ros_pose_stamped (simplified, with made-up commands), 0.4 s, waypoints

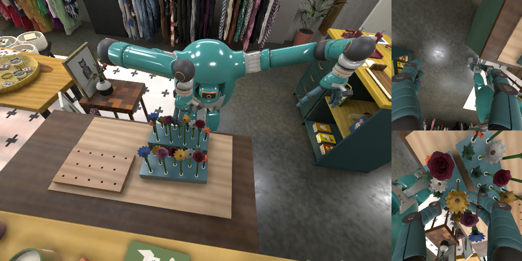R 418 -152 253, -3 1 -100, 81 -59 -3, 36, tips 0 -26 145, 12 26 146, -12 26 146. L 426 395 324, 0 0 -100, 0 -100 0, 126, tips 0 75 145, 12 -74 147, -12 -74 147. Base. Camera 924 -177 823, -61 9 -79, 9 100 5
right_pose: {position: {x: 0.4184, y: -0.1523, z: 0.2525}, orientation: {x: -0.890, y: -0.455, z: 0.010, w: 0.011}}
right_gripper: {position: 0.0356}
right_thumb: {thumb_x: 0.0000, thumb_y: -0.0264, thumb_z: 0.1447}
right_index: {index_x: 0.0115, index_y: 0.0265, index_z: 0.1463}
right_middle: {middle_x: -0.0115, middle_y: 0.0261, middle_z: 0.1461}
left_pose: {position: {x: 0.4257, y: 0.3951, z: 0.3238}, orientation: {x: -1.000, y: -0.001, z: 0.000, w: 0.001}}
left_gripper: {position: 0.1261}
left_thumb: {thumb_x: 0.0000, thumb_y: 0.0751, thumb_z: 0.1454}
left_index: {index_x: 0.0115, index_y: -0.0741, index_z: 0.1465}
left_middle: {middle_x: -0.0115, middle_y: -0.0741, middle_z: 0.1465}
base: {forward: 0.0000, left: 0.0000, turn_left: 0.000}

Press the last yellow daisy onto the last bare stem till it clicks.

right_pose: {position: {x: 0.4196, y: -0.1533, z: 0.2367}, orientation: {x: -0.890, y: -0.455, z: 0.008, w: 0.006}}
right_gripper: {position: 0.0200}
right_thumb: {thumb_x: 0.0000, thumb_y: -0.0187, thumb_z: 0.1422}
right_index: {index_x: 0.0115, index_y: 0.0192, index_z: 0.1450}
right_middle: {middle_x: -0.0115, middle_y: 0.0198, middle_z: 0.1449}
left_pose: {position: {x: 0.4258, y: 0.3949, z: 0.3238}, orientation: {x: -1.000, y: -0.001, z: 0.000, w: 0.001}}
base: {forward: 0.0000, left: -0.0001, turn_left: 0.000}
